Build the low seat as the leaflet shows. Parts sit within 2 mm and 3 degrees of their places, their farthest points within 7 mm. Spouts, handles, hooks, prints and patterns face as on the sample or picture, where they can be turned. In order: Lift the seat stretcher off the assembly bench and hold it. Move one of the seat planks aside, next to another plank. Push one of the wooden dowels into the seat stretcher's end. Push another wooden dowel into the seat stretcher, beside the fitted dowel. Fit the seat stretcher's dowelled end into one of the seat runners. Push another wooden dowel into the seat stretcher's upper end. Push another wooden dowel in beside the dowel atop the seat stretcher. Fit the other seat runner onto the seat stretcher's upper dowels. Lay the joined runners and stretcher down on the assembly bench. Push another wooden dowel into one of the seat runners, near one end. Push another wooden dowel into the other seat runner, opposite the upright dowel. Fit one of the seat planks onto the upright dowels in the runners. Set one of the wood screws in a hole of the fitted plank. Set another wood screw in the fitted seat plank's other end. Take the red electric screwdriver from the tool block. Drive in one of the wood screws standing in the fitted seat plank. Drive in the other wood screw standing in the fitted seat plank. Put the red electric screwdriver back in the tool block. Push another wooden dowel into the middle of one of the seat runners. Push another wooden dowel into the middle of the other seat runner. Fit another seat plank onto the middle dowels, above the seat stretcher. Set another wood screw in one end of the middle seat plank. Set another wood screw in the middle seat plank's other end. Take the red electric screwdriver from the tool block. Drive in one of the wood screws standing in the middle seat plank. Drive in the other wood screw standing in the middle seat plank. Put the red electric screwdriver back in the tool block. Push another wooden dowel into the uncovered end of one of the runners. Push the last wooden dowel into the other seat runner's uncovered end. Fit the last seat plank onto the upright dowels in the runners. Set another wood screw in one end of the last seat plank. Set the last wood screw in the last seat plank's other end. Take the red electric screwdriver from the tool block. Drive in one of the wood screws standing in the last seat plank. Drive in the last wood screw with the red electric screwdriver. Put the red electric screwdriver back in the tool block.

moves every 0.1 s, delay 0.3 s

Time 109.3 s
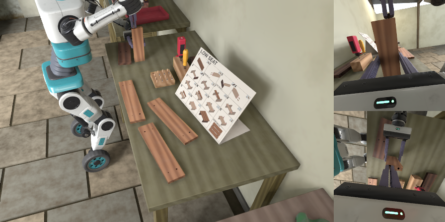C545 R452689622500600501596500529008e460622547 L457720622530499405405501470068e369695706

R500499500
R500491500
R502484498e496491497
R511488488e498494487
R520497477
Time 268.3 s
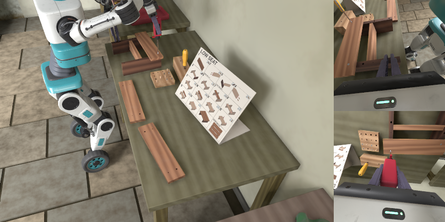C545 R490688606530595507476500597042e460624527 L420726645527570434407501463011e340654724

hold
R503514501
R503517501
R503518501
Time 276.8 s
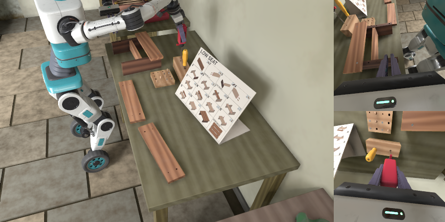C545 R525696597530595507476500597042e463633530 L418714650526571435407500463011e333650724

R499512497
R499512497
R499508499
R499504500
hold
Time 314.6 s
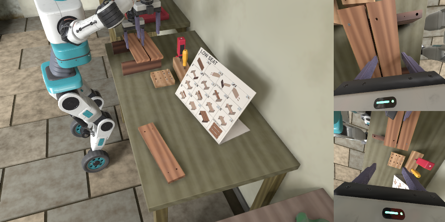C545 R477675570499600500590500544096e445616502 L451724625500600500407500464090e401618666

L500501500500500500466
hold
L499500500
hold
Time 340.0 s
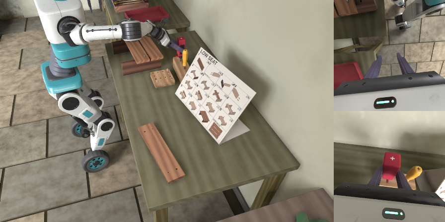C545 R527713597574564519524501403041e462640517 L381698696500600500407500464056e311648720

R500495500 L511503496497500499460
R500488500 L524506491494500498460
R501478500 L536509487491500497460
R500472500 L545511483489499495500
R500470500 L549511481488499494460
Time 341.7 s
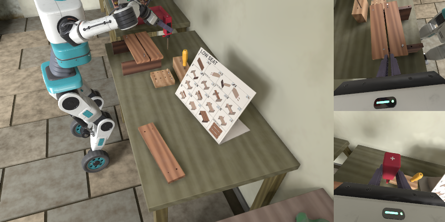C545 R506687611570564531541500409042e458626517 L445713672520583447407499464010e359642720

R457495530500490500500e499488522 L515512491
R456497530501490500500e499491524 L506512495
R456498530501489500500e498492525 L502512495500500499500
R457498529500489500500e498493526 L501508497
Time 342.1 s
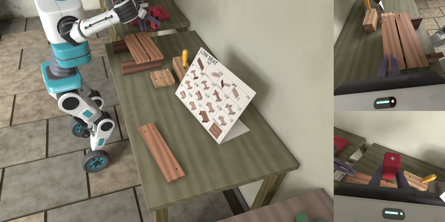C545 R485683626564564543556500417042e458621524 L464719664525571434407499463010e374653715

R456498529500489500500e497493528
R456499529500489500500e496494530
R457499530500490500500e495495531
R457498530500490500500e493495531
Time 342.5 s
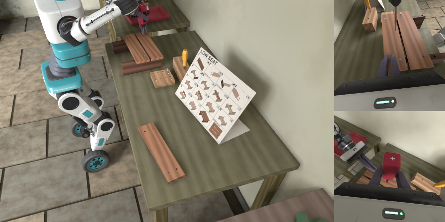C545 R466682639556564553569500427042e457618536 L465722663526571434407500463010e375655714

R458498528501490500500e492496528
R468498521501492500500e494497520
R481499513500495500500e496498512
R492499506500497501500e498499505
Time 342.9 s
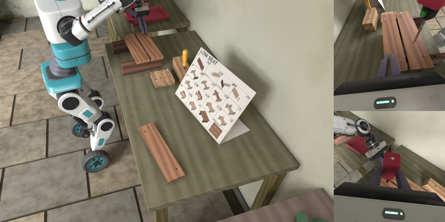C545 R446682652547564561579499439042e454615550 L465722663526571434407500463010e375655714

hold
hold
hold
hold
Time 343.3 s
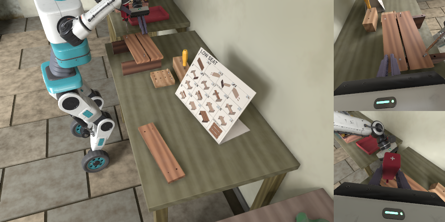C545 R439682657543564564583500444042e452614557 L465722663526571434407500463010e375655714

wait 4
R500499499 L500505500
L500508499
L500509499
hold
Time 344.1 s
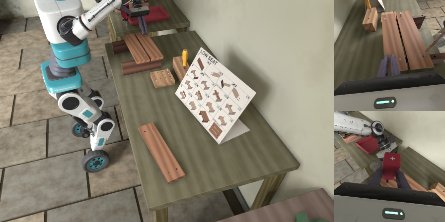C545 R439682657543564564583500444042e452614557 L465722663526571434407500463010e375655714

hold
hold
hold
R497505500
R494510500
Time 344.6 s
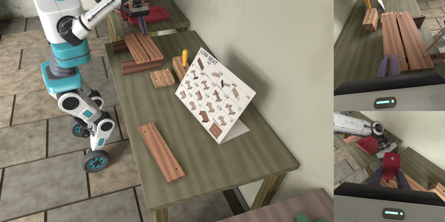C545 R439681657543564564583500444042e452614557 L465722663526570434407500463010e375656714

R496511500
R499508500
R501508501500500500500
R502507501
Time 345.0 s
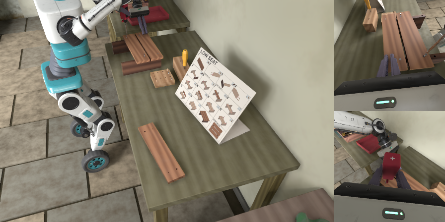C545 R437684657543564564583500444042e452615558 L465722663526570434407500463010e375656714

R503510501
R503513502
hold
hold
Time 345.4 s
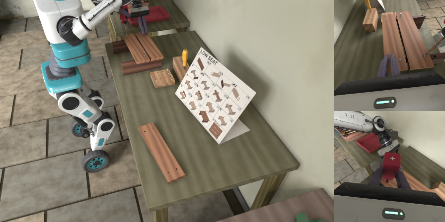C545 R437686657543564564583500445042e453616560 L465722663527570434407500463010e375656714

R504511501
hold
R503511501
hold
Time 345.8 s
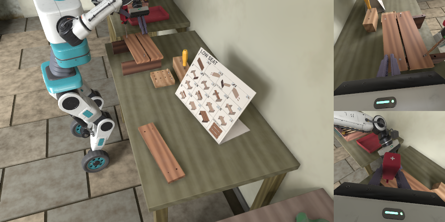C545 R437686657543564564583500445042e453617560 L465722663527570434407501463010e375656714

hold
hold
hold
R504515503
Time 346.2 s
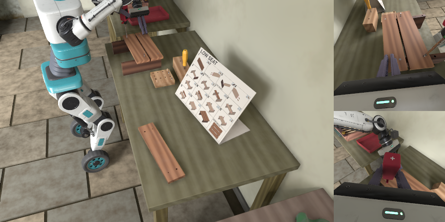C545 R437687658543564564583500445042e453617560 L465722663527570434407501463010e375656714

R505518505
R505518505
hold
R506518504
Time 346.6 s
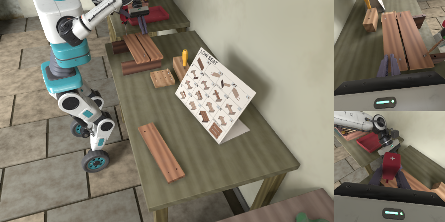C545 R437687658542565564583499445042e453617560 L465722663527570434407501463010e375656714

Re502508506
hold
R505517504
R505517504
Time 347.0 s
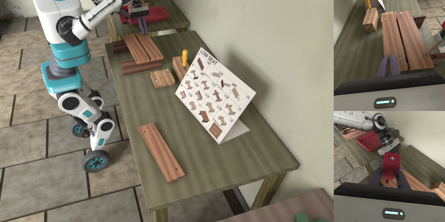C545 R437687658542565563584499445042e453617561 L465722663527570434407501463010e375656714

hold
hold
hold
hold
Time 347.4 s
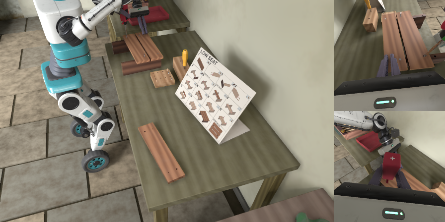C545 R437688658542565563584499445042e453617561 L465722663527570434407501463010e375656714

hold
hold
R505515504
R505515504
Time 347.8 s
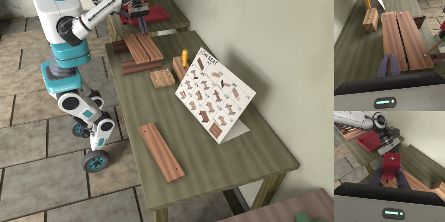C545 R437688658542565563584499445042e453617561 L465722663527570434407501463010e375656714

hold
R506515504
hold
R506515504
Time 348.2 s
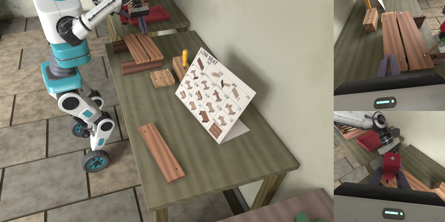C545 R437689658542565563584499445042e453617561 L465722663527570434407501463010e375656714

R505515504
hold
hold
R506515504
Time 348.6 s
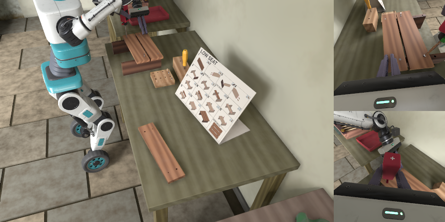C545 R437689658542566563584499445042e453617561 L465722663527570434407501463010e375656714

hold
hold
hold
R505515504
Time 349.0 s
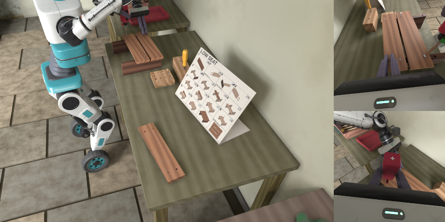C545 R437689658542566563584499446042e453617561 L465722663527570434407501463010e375656714

hold
hold
hold
hold
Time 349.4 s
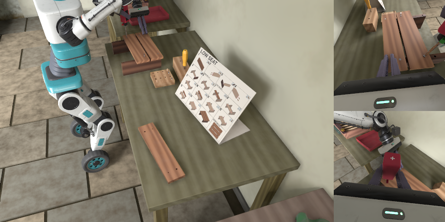C545 R437690658542566563584499446042e453618561 L465722663527570434407501463010e375656714

R506514503
R506514503
hold
R505514504
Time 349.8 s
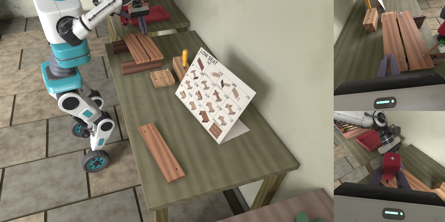C545 R437690658542566563584499446042e453618562 L465722663527570434407501463010e375656714

R505514504
hold
R506514504
hold
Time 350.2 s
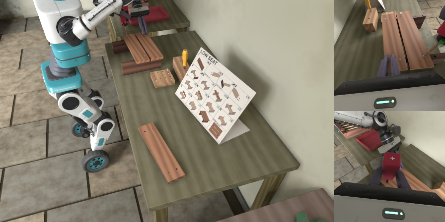C545 R437690658542565563584499446042e453618562 L465722663527570434407501463010e375656714

R506514503
R505514503
hold
R506515504
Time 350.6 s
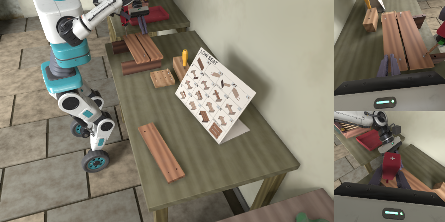C545 R437691658541566563584499446042e453618562 L465722663527570434407501463010e375656714

hold
hold
hold
R506516503
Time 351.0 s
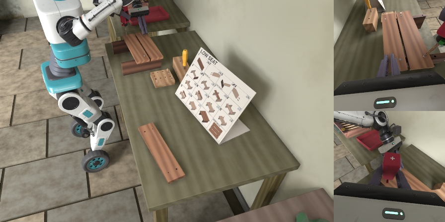C545 R437691658541565564585499447042e453618562 L465722663527570434407501463010e375656714

hold
hold
R506517504
hold
hold
R506518503
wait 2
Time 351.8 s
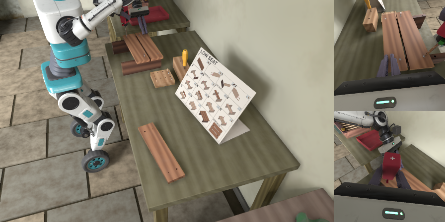C545 R437691658541565564584499446042e453618562 L465722663527570434407501463010e375656714

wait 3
R504509501
R503500499
R503491500e497494498
R504482498501502500500e494488494
R510481487501507499500e496487490
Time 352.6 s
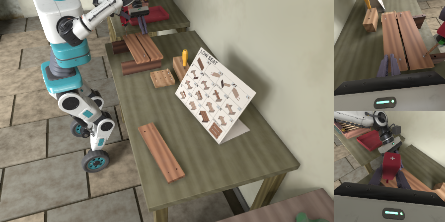C545 R436691658541565564584499446042e454619561 L465722663527570434407501463010e375656714

R517487474500513500500e497489487
R522493466500517500500e498491487
R525496463500518500500e498492487
R525498462500519500500e498493487
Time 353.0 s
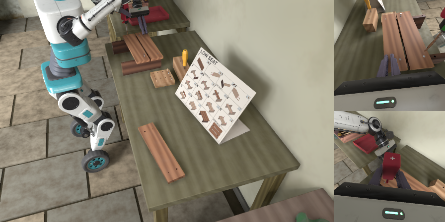C545 R440684653547564561579500439042e452615559 L465722663527570434407500463010e375656714

R525498461500520500500e498494488
R525498460500520500500e498494488
R525498460500519500500e499495487
R524498460499519500500e500497487
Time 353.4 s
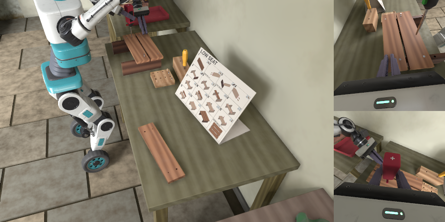C545 R448682639560564548562501422042e452611552 L465722663526570434407500463010e375656714

R524498460499520500500e499498487
R523498460500520500500e499498486
R522498461500519500500e500499485
R521499462500519500500e501500487
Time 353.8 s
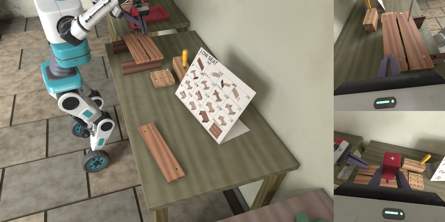C545 R460681619573564526533500406042e452610546 L465722663526570434407500463010e375656714

R520500465500518500500e501501489
R516503472499514500500e502502491
R511506480499509500500e503504493
R506505490e501502497
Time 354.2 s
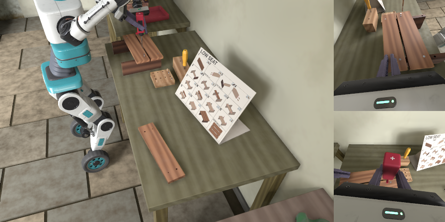C545 R469680602577564504505501400042e452609539 L465722663526570434407500463010e375656714

R503502498500501500500
R501500501
hold
hold
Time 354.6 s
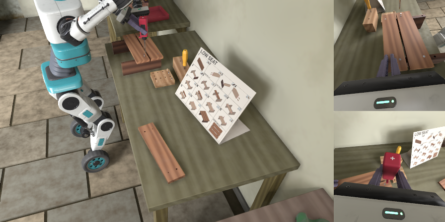C545 R473682595577564495493500400042e453611536 L465722663526570434407500463010e375656714

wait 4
R501500501
hold
hold
hold
R498505504
R494509507
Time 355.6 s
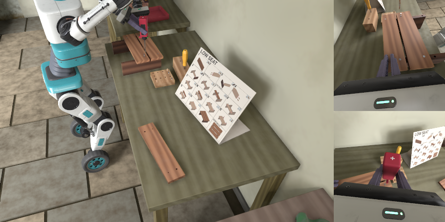C545 R473682595577564495493500400042e452611536 L465722663526570434407500463010e375656714

R496509506
R499509502
R501508500
R502508500
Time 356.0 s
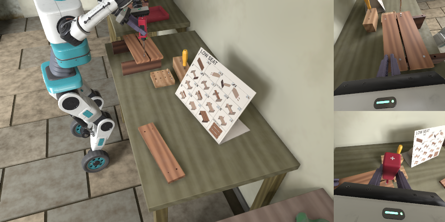C545 R471684597577564495493500400042e453611539 L465722663526570434407500463010e375656714

R503511500
R504514500
R503515499
hold
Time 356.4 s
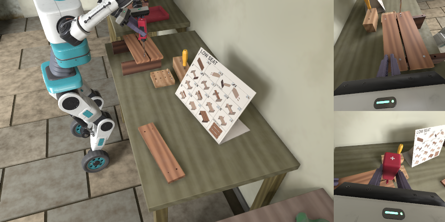C545 R472686597578563495493500400042e454612541 L465722663527570434407501463010e375656714

hold
hold
hold
R501500501
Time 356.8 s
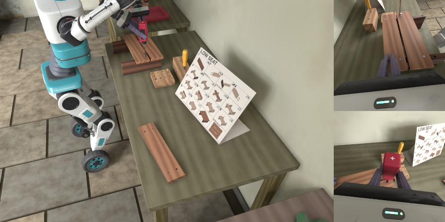C545 R472690597577564495493500400042e455614542 L465722663526570434407500463010e375656714

hold
R501493500
R501485499
R501481496
R501483494
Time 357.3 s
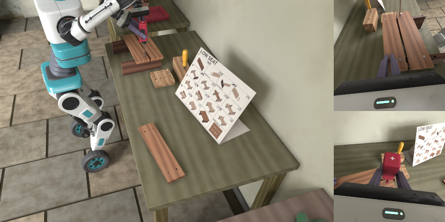C545 R472689597577564495493500400042e455614542 L465722663526570434407500463010e375656714

R501490496
R501497499
hold
hold
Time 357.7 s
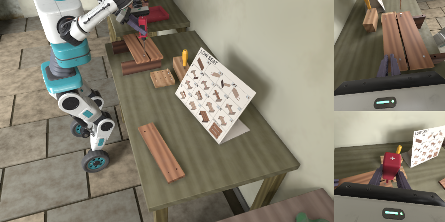C545 R472682595577564495493501400042e453611537 L465722663527570434407500463010e375656714

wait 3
R497504504
R494508508
R496510506e500500513
R500509502e500500507
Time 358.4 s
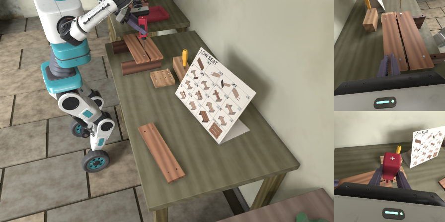C545 R472682595577564495493500400042e453611536 L465722663527570434407500463010e375656714

R501508501
R502508501
R503510500
R504513499
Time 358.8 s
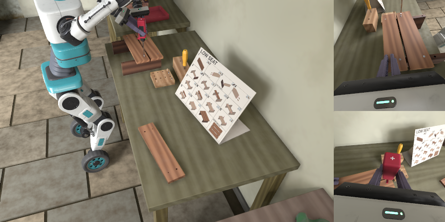C545 R471685597577564495493500400042e453611541 L465722663527570434407500463010e375656714

R503512499500500501500
hold
R503512500
hold
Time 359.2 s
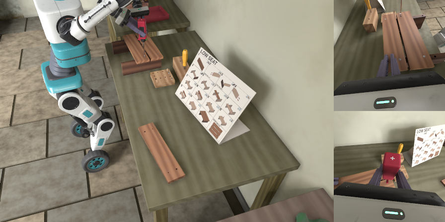C545 R471686597578563495493500400042e454612542 L465722663527570434407501463010e375656714

hold
hold
hold
R505514500
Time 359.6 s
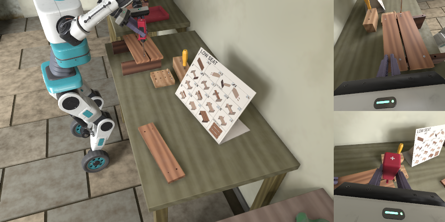C545 R471687597577563495494500400042e454612542 L465722663527570434407501463010e375656714

R507517499
R507518499
hold
hold
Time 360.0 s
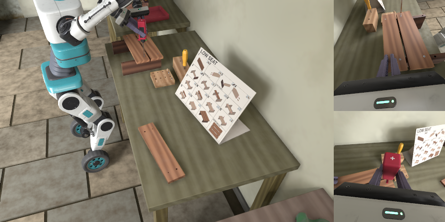C545 R471687597577564495494499400042e454612542 L465722663527570434407501463010e375656714

R506518499
hold
hold
hold
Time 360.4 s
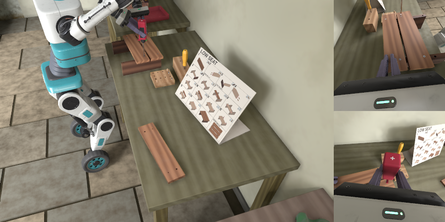C545 R471688597576564495494499400042e454613541 L465722663527570434407501463010e375656714

hold
hold
hold
hold
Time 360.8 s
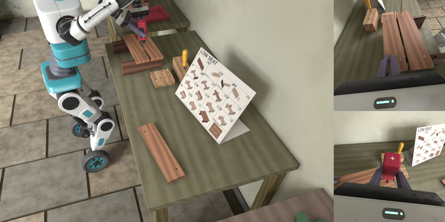C545 R471688597576564495494499400042e454613541 L465722663527570434407501463010e375656714

hold
R506515500
hold
R506515499
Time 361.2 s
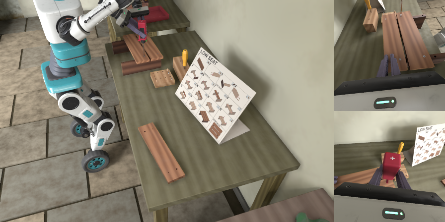C545 R471688597576564495494499400042e454613541 L465722663527570434407501463010e375656714

R506515499
hold
hold
R506515499
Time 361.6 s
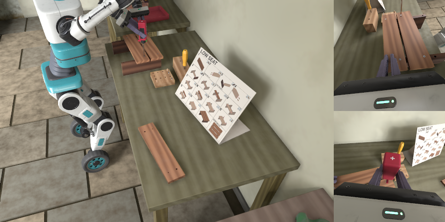C545 R471689597576564495494499400042e454613542 L465722663527570434407501463010e375656714

hold
hold
R506515499
hold
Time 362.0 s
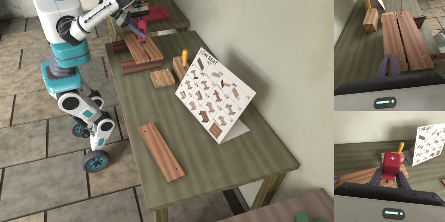C545 R471689597576565495495499400042e455614542 L465722663527570434407501463010e375656714

hold
hold
R506515499
hold
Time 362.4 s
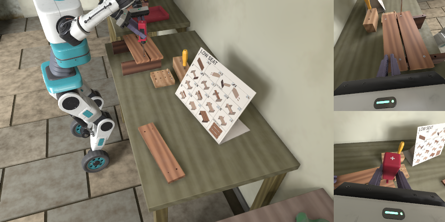C545 R471689597576565495495499400042e455614542 L465722663527570434407501463010e375656714

hold
hold
R506514499
R505514499
